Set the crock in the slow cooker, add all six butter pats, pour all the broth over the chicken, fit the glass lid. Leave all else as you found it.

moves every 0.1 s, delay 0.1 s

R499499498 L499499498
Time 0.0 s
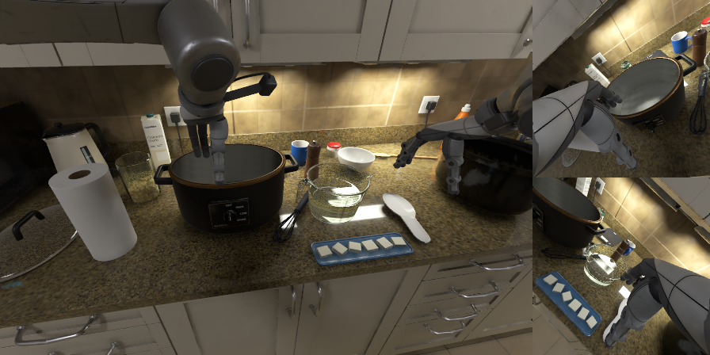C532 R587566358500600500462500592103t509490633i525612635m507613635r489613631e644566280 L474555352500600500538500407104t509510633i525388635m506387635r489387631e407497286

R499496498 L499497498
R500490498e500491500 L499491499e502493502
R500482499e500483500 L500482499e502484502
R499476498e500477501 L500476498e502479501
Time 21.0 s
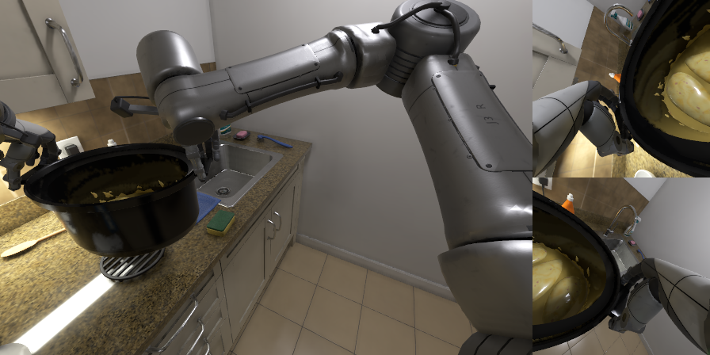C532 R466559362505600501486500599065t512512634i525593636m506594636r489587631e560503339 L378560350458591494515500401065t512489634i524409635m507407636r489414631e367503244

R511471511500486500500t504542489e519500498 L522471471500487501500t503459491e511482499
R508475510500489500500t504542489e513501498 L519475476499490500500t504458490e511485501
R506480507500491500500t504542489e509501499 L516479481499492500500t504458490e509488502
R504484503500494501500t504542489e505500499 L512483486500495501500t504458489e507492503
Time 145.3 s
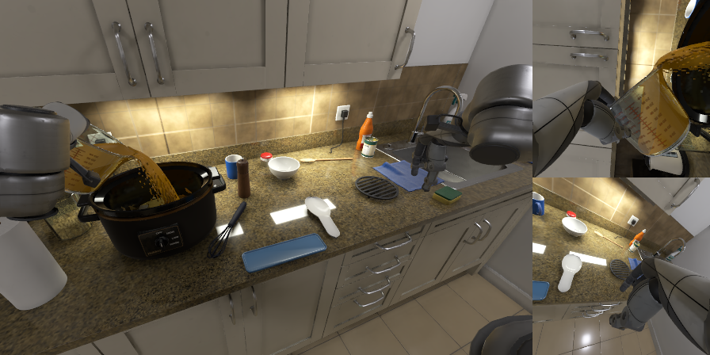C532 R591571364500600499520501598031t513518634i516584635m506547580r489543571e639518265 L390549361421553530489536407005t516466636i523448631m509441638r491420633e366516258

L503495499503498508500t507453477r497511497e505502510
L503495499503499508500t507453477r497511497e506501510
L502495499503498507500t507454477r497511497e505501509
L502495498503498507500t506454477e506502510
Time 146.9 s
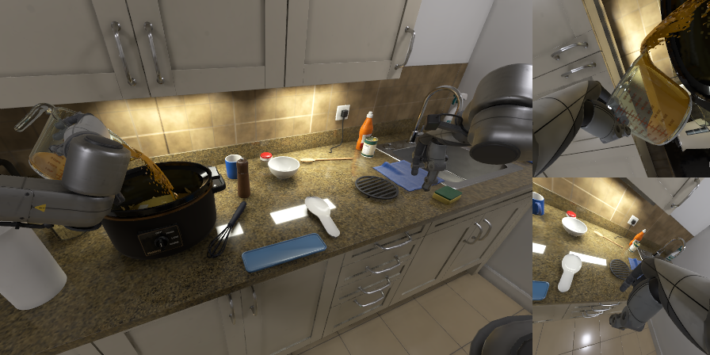C532 R591571364500600499520501598031t513518634i516584635m506547580r489543571e639518265 L390550363403518517487525404004t516463635i523448631m505437639r490420632e375516272

L501497499503497508500t505456478
L501497499503497508500t505456478
L501497498502498507500t505457478
L500496498503499506500t504456478
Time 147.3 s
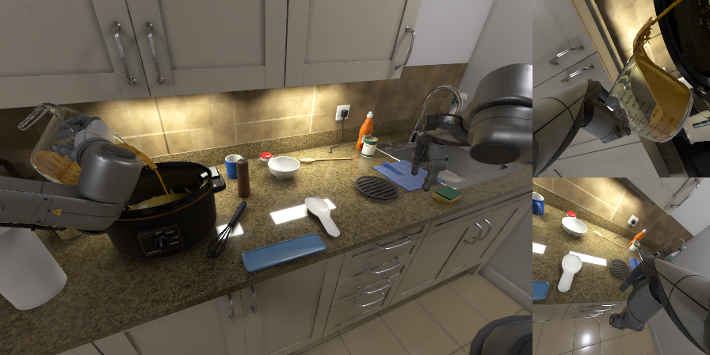C532 R591571364500600499520501598031t513518634i516584635m506547580r489543571e639518265 L390550364401509514489523403004t516463635i523448631m505436640r490420632e378517275

L500496498503499504500t504457478
L500497497503499503500t504456478
Lt504457478m501523487e503498502
Lt504457478
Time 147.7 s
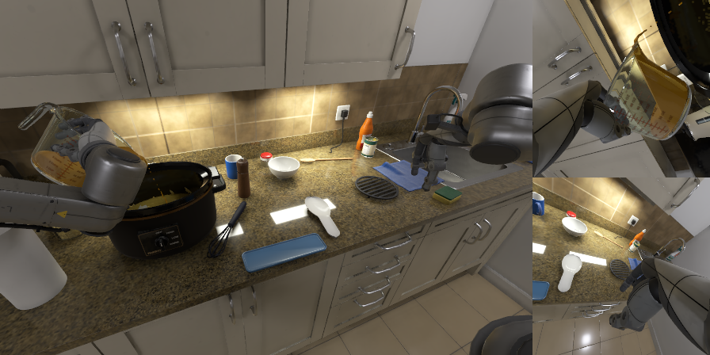C532 R591571364500600499520501598031t513518634i516584635m506547580r489543571e639518265 L391550364401506513489522403004t516463635i523449630m505435640r490421632e379517277

L500495498t503457478
Lt503457478m501524487
Lt503457478
Lt502458479m499526486
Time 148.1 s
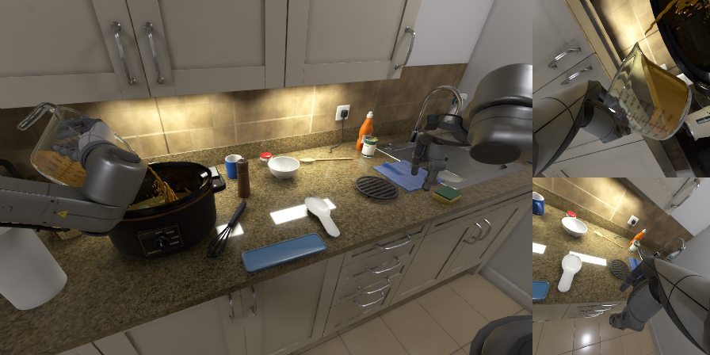C532 R591571364500600499520501598031t513518634i516584635m506547580r489543571e639518265 L390550364401506513489522403003t516462635i523448630m510436639r491418632e379517277

Lt502458479m495524487
Lt502457478i499505497m494524487r497508498
Lt502458479r498508498
L500497498502500504500t502458479m495525486
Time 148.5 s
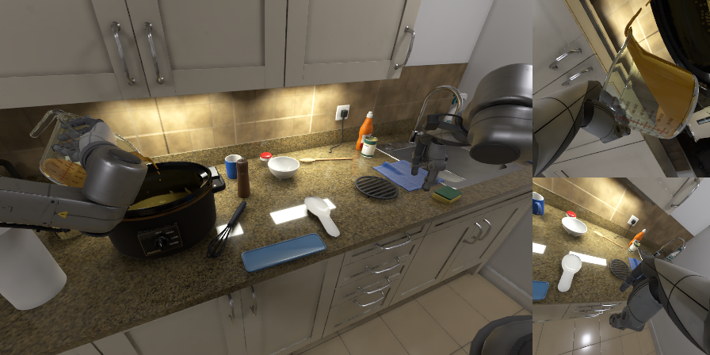C532 R591571364500600499520501598031t513518634i516584635m506547580r489543571e638518265 L390550364401505513488522403004t516462635i523448631m506435640r490418632e379517277

L502499500501500508500t502458479i499508496m498527485r499506499
L504500501500500509500t502459479
L505499501500500509500t502459479i498508496m495525486
L503498501500500509500t502458479i498506498m493525487
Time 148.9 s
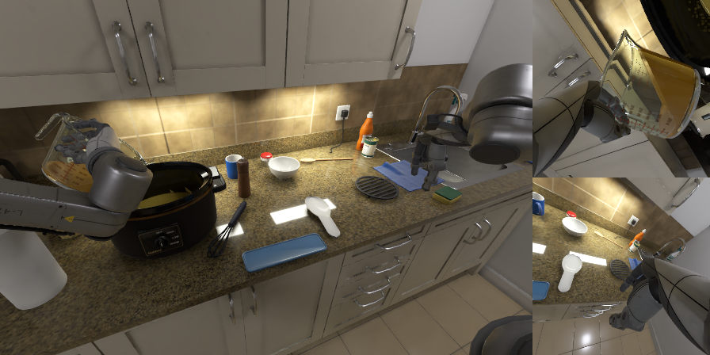C532 R591571364500600499520501598031t513518634i516584635m506547580r489543571e639518265 L392551365401495513486517402003t516462635i524449630m512435640r491417632e382517279

L501499500500499510500t502458479i498506497m494525486r498507499
L501500500500499509500t502459479m494525486e509499508
L501500501500500509500t502459479
L503498501500500509500t502459479m496527485
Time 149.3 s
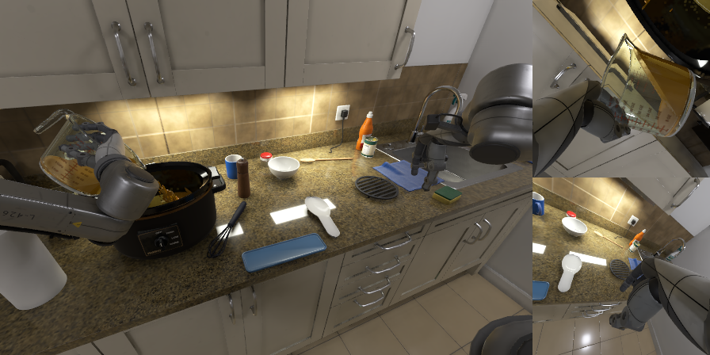C532 R591571364500600499520501598031t513518634i516584635m506547580r489543571e639518265 L393552367402482513485511402004t516462635i522448631m509435640r490418632e385517282

L504498501500500509500t502459479r500506499
L503496501500500510500t502459479
L504495500500500510500t501459479
L505494500500500510500t501459479
